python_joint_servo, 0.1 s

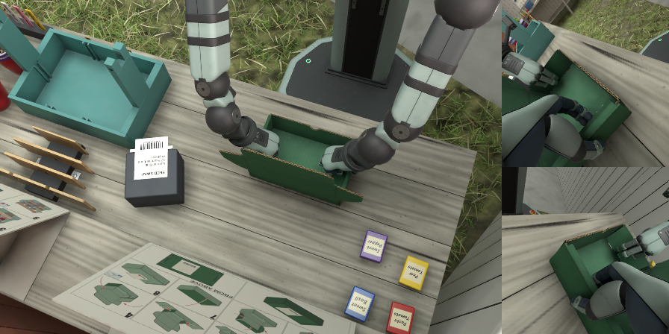R joints 112 5 15 79 -11 -40 -94, 515 -102 26, 3 -21 -98, -22 95 -21, 3, tips 14 30 104, 15 47 103, 4 45 103, -9 37 47. L joints 118 -1 7 88 -19 -28 -76, 502 93 35, -1 24 -97, -1 97 24, 34, tips 13 -16 104, 19 -62 105, 5 -63 105, -8 -34 54. Torso joints 675. Base. Camera 920 149 1111, -30 -22 -93, -36 93 -10
right.servo_j([1.960, 0.086, 0.254, 1.375, -0.200, -0.693, -1.638])
right.gripper.move(0.003)
right.move_thumb(0.014, 0.030, 0.104)
right.move_index(0.015, 0.047, 0.103)
right.move_middle(0.004, 0.045, 0.103)
right.move_ring(-0.009, 0.037, 0.047)
left.servo_j([2.065, -0.012, 0.126, 1.533, -0.339, -0.482, -1.327])
left.gripper.move(0.034)
left.move_thumb(0.013, -0.016, 0.104)
left.move_index(0.019, -0.062, 0.105)
left.move_middle(0.005, -0.063, 0.105)
left.move_ring(-0.008, -0.034, 0.054)
torso.move(0.675)
base.move(0.000, 0.000, 0.000)

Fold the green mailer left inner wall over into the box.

right.servo_j([1.963, 0.098, 0.257, 1.390, -0.208, -0.672, -1.640])
right.gripper.move(0.000)
right.move_thumb(0.012, 0.060, 0.088)
right.move_index(0.016, 0.033, 0.097)
right.move_middle(0.004, 0.039, 0.100)
left.servo_j([2.073, -0.089, 0.117, 1.524, -0.275, -0.487, -1.293])
left.gripper.move(0.016)
left.move_thumb(0.013, -0.024, 0.103)
left.move_index(0.019, -0.057, 0.105)
left.move_middle(0.005, -0.059, 0.104)
left.move_ring(-0.008, -0.034, 0.053)
